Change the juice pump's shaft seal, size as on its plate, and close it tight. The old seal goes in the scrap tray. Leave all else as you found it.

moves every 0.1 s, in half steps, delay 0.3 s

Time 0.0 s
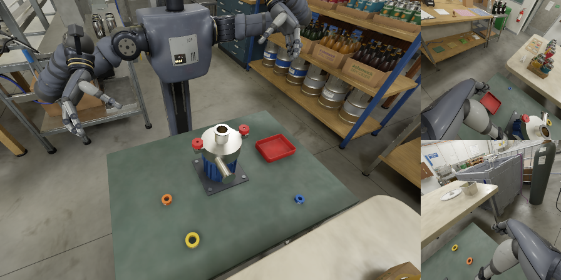C545 R426583352565566462440513421096t515488623i521606624m504606625r487607622l472604602e350599411 L554559410462567436407470523096t515512623i521394624m504394625r487393622l472396602e599558496

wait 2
Li501500500r500511501l500502501
Li502500500m501500500r500542494l502524507
Li502500500m502500500r502563467l506554496
Lr503550448l507560468
Ll505537455
Ll501510465
Ll500500486
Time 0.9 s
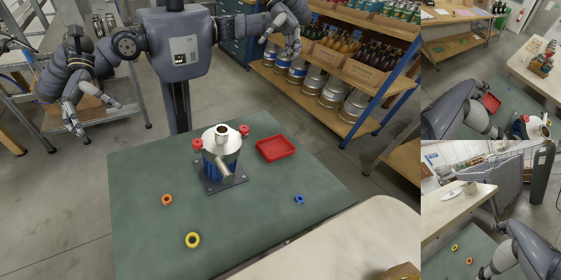C545 R426583352565566462440513421096t515488623i521606624m504606625r487607622l472604602e350599411 L554559410462567436407470523096t515512623i523395624m505394625r488439613l474425609e599558496

Lr500499495l500499495
Ll500499497
Ri501500500r500489501l500498501 Lr500500498l501500498
Ri502500500m501500500r500458494l502476507 Lr500500499
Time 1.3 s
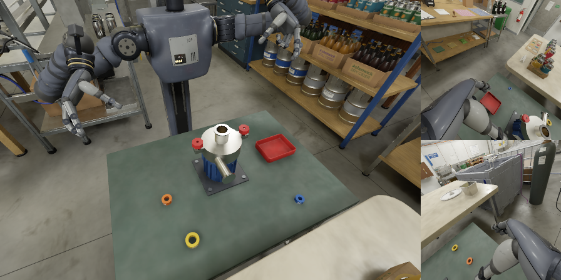C545 R426583352565566462440513421096t515488623i521606624m504606625r487607622l472604602e350599411 L554559410462567436407470523096t515512623i523394624m506394625r490461570l478462563e599558496

Ri502500500m502500500r502437467l506446496
Rm502500500r503451448l507440468
Rl505463455
Rl501490465
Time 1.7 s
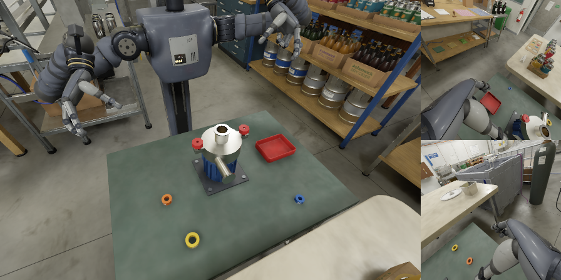C545 R426583352565566462440513421096t515488623i522605624m504606625r487589622l472597606e350599411 L554558410462567436407470523096t515512623i523394624m506394625r490460567l479461560e599558496

Rl500500486
Rr500500495l500501494
hold
R506500501501498497500
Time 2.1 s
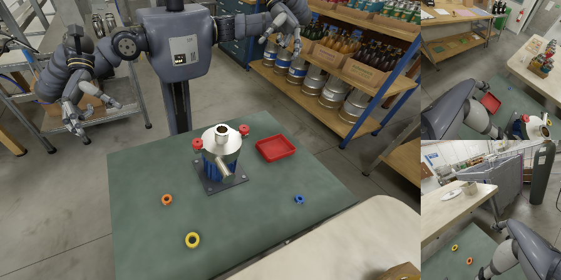C545 R426583352565566462440513421096t515488623i523606624m506606625r490540571l479538566e350599411 L554559410462567436407470523096t515512623i523394624m506394625r490460566l479461560e599558496

R515500504504496492500
R523500506507494486500
R532498508508492480500e501498497
R541498514510490476500e501496497
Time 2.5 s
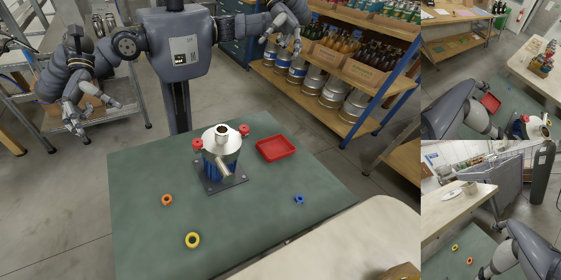C545 R427583352566565462441514421096t515488623i523606624m506606625r490540566l479539560e350599411 L554559410462567436407470523096t515512623i523394624m506394625r490460566l479461560e599558496

R548496518514488471500e504498495
R554492524520486465500e506500494
R559488528525486459500e506500491
R563482533530486456500e507500488
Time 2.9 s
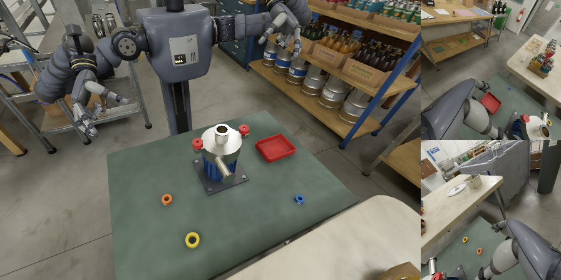C545 R434583354576558470448527419096t515488623i523606624m506606625r490540566l479539560e351598411 L554559410462567436407470523096t515512623i523394624m506394625r490460566l479461560e599558496

R564474539537486451500e507498488
R565466543544484447500e508498490
R563458547550484445500e508500490
R558448548558486442500e509500489
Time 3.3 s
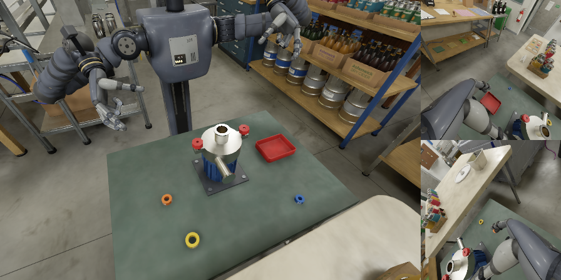C545 R448580361592536488468554422096t515488623i523606624m506606625r490540566l479539560e352598409 L554559410462567436407470523096t515512623i523394624m506394625r490460566l479461560e599558496

R551438548565486442500e508500487
R543430543572486442500e510498486
R533422535582486443500e510498486
R525416527590484444500e507496486
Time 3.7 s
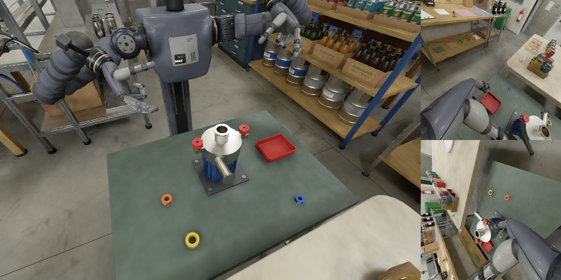C545 R462569372600497504505585448096t515488623i523606624m506606625r490540566l479539560e353597406 L554559410462567436407470523096t515512623i523394624m506394625r490460566l479461560e599557496

R516414516596484445500e510496486
R508414502601484449500e512498485
R501416487606482453500e509496484
R496422472610480455500e509496484
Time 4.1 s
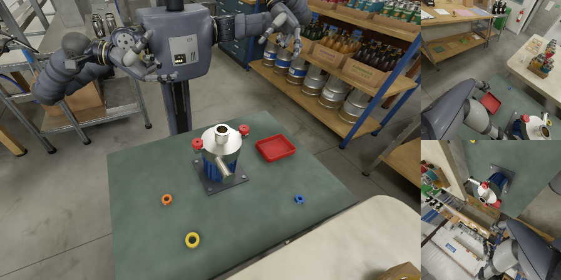C545 R469551379589454498546589506096t515488623i523606624m506606625r490540566l479539560e355596403 L554559410462567436407470523096t515512623i523394624m506394625r490460566l479461560e599558496

R491432458614478458500e512496485
R489444445615478459500e512496485
R490458435616478461500e510494486
R491474429616478465500
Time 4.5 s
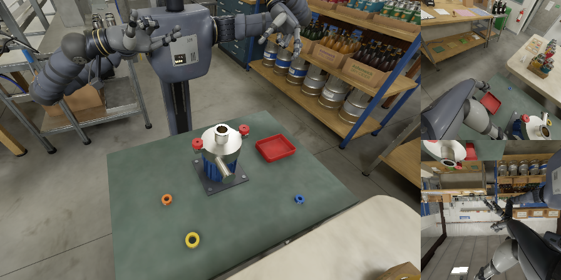C545 R469532376572441464564537567096t515488623i523606624m506606625r490540566l479539560e357594400 L554559410462567436407470523096t515512623i523394624m506394625r490460566l479461560e599558496

R494490427615476467500
R496504426613478468500
R500516428611480469500
R504528435609482473500
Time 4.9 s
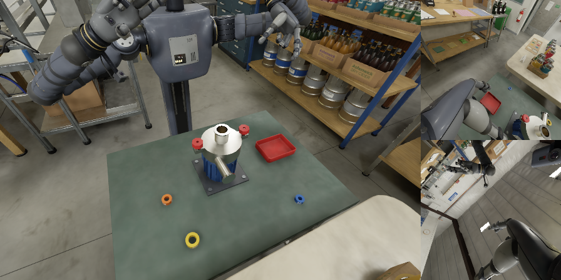C545 R467524361568469433551454573096t515488623i523606624m506606625r490540566l479539560e358591397 L554558410462567436407470523096t515512623i523394624m506394625r490460566l479461560e599557496

R507540442606484475500
R507548450600488477500
R509552460595490477500
R509554470590492480500e504492492
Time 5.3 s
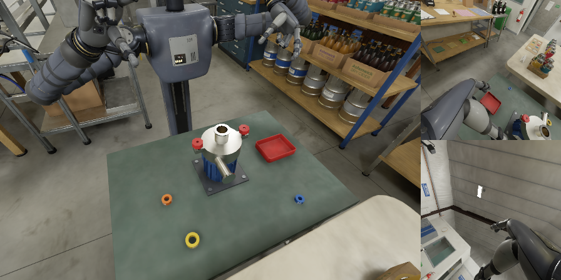C545 R467529345576511436526405514096t515488623i523606624m506606625r490540566l479539560e360589394 L554559410462567436407470523096t515512623i523394624m506394625r490460566l479461560e599558496

R510556479585494484500e503486493
R508554487579496488500e501486494
R507552493573498490500e506488494
R506548498567500492500e506490494
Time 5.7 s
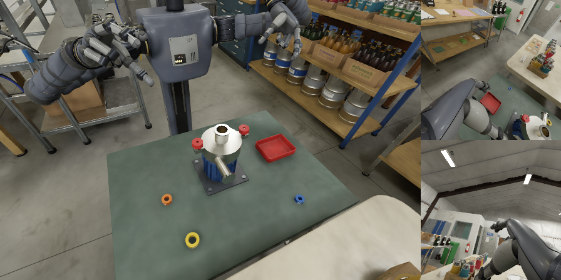C545 R470541337585536462512416447096t515488623i523606624m506606625r490540566l479539560e362587392 L554559410462567436407470523096t515512623i523394624m506394625r490460566l479461560e599558496

R507544503559500494500e506492494
R504538507550500495500e502492496
R503530508544500497500e502494496
R503526508535500498500e501492497
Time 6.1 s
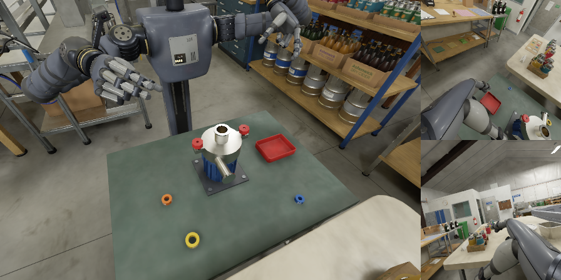C545 R472553336589543487507457410096t515488623i523606624m506606625r490540566l479539560e362585391 L554558410462567436407470523096t515512623i523394624m506394625r490460566l479461560e599557496

R503520508528500498500
R502516506520502501500
R501508504513500501500
R499504503
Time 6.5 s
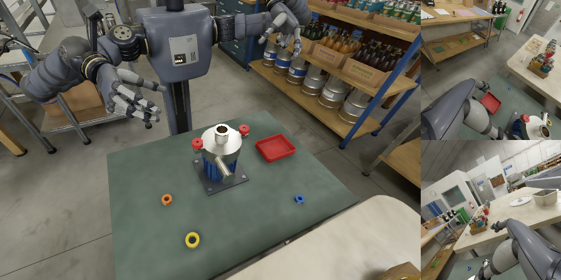C545 R473560338590543501507489401096t515488623i523606624m506606625r490540566l479539560e363583390 L554559410462567436407470523096t515512623i523394624m506394625r490460566l479461560e599558496

hold
hold
R502502499t500501500i500498501m500499500 L499500498500502500500t500499500i500502501m500501500
R507508503499500510500t500509501i500488501m500491500 L497506492499510496500t500491501i500512501m500509500
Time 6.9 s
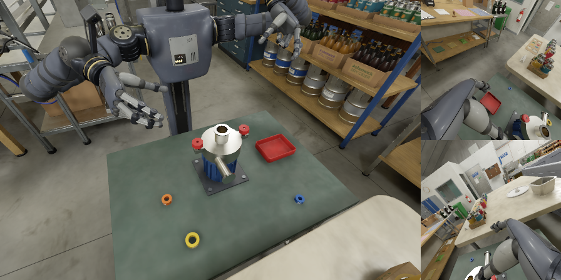C545 R473563339590542506506500400096t515488623i523606624m506606625r490540566l479539560e363583390 L555559410462567436407470523096t515512623i523394624m506394625r490460566l479461560e599558496

R513516506498500523500t500512501i500486501m500488500 L492510484501520490500t500488501i500514501m500512500
R522522507498500530500t500514501i501489500m500488500 L489516476500526486500t500486501i501511500m500512500
R524528508497502536500t500511500i501490500m500488500 L488518472499530484500t500489500i501510499m500512500
R526530509498502537500t500511500i500490500m500488500 L486518471499534484500t500490500i500510500m500512500
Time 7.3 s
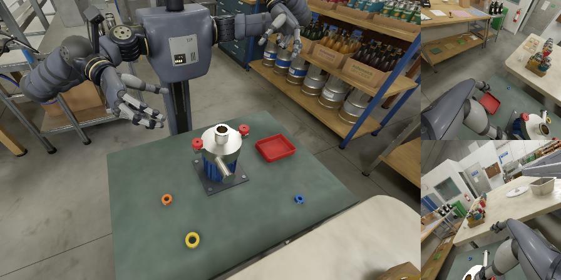C545 R473564340588547506506500400090t515493624i523597626m506601625r490540566l479539560e364583389 L554559409460568438408472528091t515507624i523403626m506399625r490460566l479461560e599558496

R526528509498500537500t500505500i500497500m500497500 L486518471499534484500t500495500i500505500m500505500
R526528509498500537500t501520498i499491499m500491498r500500498l500500498 L487518473497532485500t500495500i500503500m500505500
R526530509498500537500t500504500i500498500m500497500r500500499l501500500 L487518473497532485500t500490500i500505500m500504500r500500499l500499499
R526530509497500538500t501519497i499488499m500488498r500501498l500500499 L484518472499534484500t500498500i500501500m500503500r500499500l500499500
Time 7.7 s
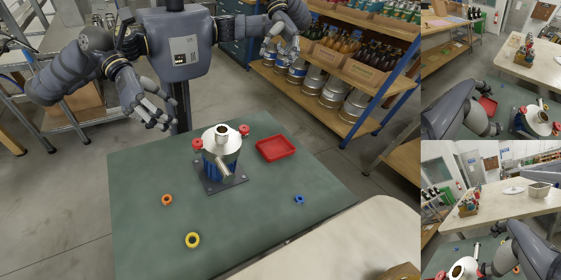C545 R478571342573568504506500400061t515508624i524583626m506585625r490540566l479539560e373582382 L551563403455573448415483549062t515492624i524417625m506415625r490460566l479461560e600561494

R526530509497500538500t499493501i500502500m500501501r500500501l500500501 L484518472499534484500t501489499i499506500m500506499r500499499l500500499
R526530509498500537500 L486518471499532484500t500503500i500498500m501500500r500500501l500500501
R526532509498500537500 L486518471498532482500
R527532511497500536500e560476482 L484518472498532482500e498502482
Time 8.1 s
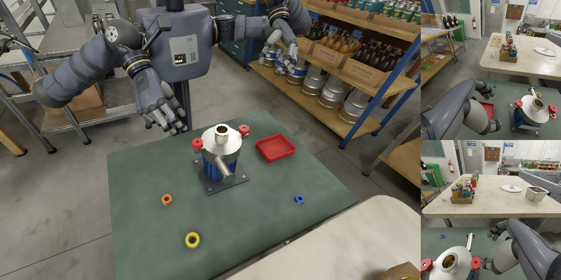C545 R483578343551586503506500400038t516523623i523576625m506577624r490540565l479539559e385578376 L547567398453578459429493570052t515486624i524420625m506419625r490460566l479461559e600563491

R528532510497500536500 L484518472499532484500
R527532508498500537500 L484516472499532484500r500500499
R526530509499500534500 L484518472499532484500l500500499
R520524508499500527500 L486518471499534484500
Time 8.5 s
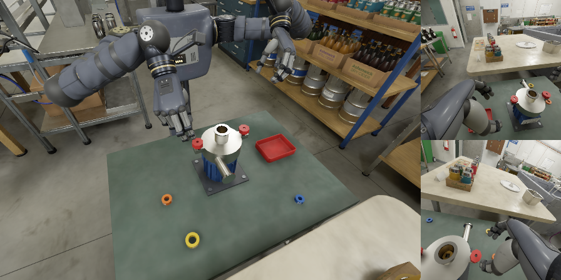C545 R487586346525597501506500400054t514512625i523581625m506582625r490540566l479539560e398574371 L544572392455584470447502585054t515488624i524418625m507419625r490460567l479461560e599565486

R512514504498500518500 L484518472499534484500
R504506502 L481518472497532485500
L481518472499532484500
Re489472502 L481516472499532484500
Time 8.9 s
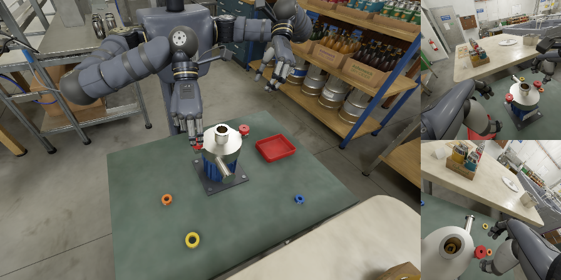C545 R492592347502600500506500400054t514512625i523581625m506582625r490540566l479539560e412571369 L541576386459589481471507596055t515488624i524418625m507419625r490460566l479461559e598567480

L482518473499532484500
R500498500500500500500 L482518473498534482500
L482518473498534482500
L484518472499532484500
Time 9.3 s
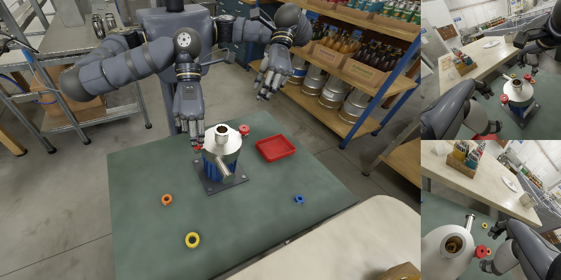C545 R491592347500600500506500400054t514512625i523581625m506582625r490540566l479539560e413568369 L537580380467594489497510599055t515488624i524418625m507419625r490460566l479461559e595568472

L482518473499532484500e482496466
L482518473499532484500
L482518473499532484500
L482518473499534484500
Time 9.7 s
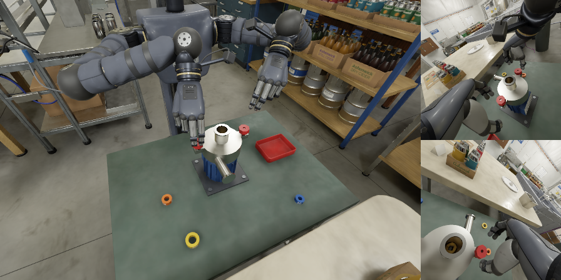C545 R492592347500600500506500400054t514512625i523581625m506582625r490540566l478539560e412567369 L534584374477597496523509597055t515488624i524418625m507419625r490460566l479461559e592569464

L482518473499534484500
L482520473498532482500
L483518475497530485500
L487514480499524488500
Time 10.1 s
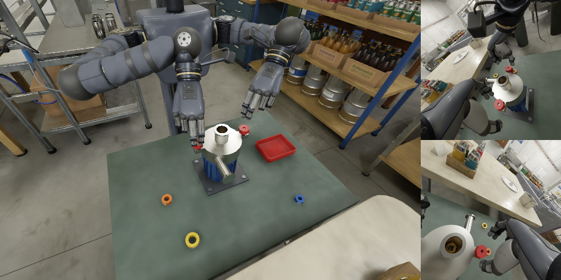C545 R492592347500600500506500400054t514512625i523581625m506582625r490540566l479539560e412567369 L530588368488599500548506588055t515488624i524418625m507419625r490460566l479461559e586569455

L491510487499516491500
hold
L500500500499502498500
hold
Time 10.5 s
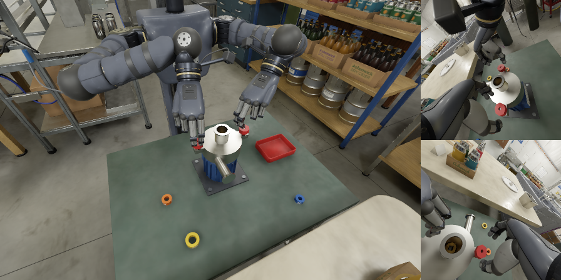C545 R492592347500600500506500400054t514512625i523581625m506582625r490540566l479539560e412567369 L528592363499600501565500576055t515488624i524418625m507419625r490460566l479461559e580569447

hold
R500516500t501505500i500496500m500496500e496496501 L498514501t500496500i500504500m500504500
R498532501i500495500m500495500e491494501 L498530501t500495500i500505500m500505500
R498540501t500506500i500495500m500495500e488504501 L500540500t500495500i500505500m500505500
R498540501t500504500i500495500m500495500e493514500 L500540500t500496500i500505500m500505500
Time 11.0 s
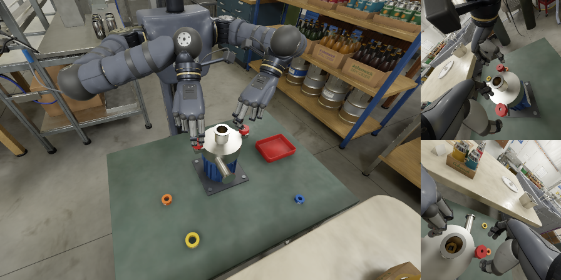C545 R492592347500600500506500400054t514512625i523581625m506582625r490540566l478539560e412567369 L528592363500600500566500575055t515488624i524418625m507419625r490460566l479461559e579569446

R500530500t500504500i500495500m500495500e497516499 L500532500t500496500i500505500m500505500
R500518500t500505500i500495500m500495500e500508500 L500518500t500496500i500505500m500505500
R501508502t500505500i500495500m500495500 Lt500496500i500505500m500505500
Rt500505500i500495500m500495500 L501502502t500496500i500505500m500505500
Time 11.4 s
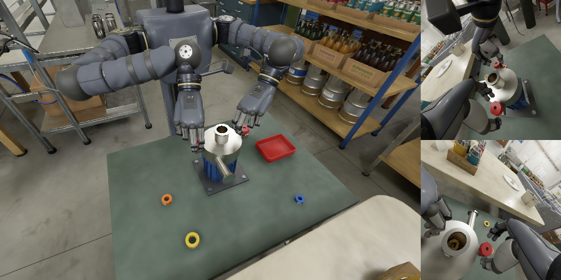C545 R491600347500600500506500400042t515518625i523575625m506576625r490540566l478539560e410568369 L527600363500600500566500575044t515483625i524424625m507425625r490460566l479461559e580573447

Rt500501499i500495500m500495500 Lt500495500i500505500m500505500
R500500500i500495500m500495500 L500500500t500495500i500505500m500505500
Ri500495500m500495500 Lt500495500i500501500m499500500
R500500500500496500500t501508499i500497499m500497499 Lt500493498i499504499m499504498
